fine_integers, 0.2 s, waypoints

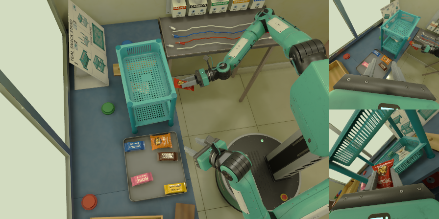R 542 -383 179, 97 1 -25, -14 -82 -56, 38. L 633 23 444, 39 -64 -66, -89 -46 -9, 45. Base. Camera 832 318 1433, -12 -42 -90, -98 22 3
54170,-38336,17865,-21217,6688,-16384,3762,63317,2335,44381,21717,-13835,10468,4485,0,0,0

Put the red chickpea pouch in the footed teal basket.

54359,-40148,18219,-20901,6929,-16477,3747,63318,2356,44376,21724,-13834,10465,4485,20,3,5
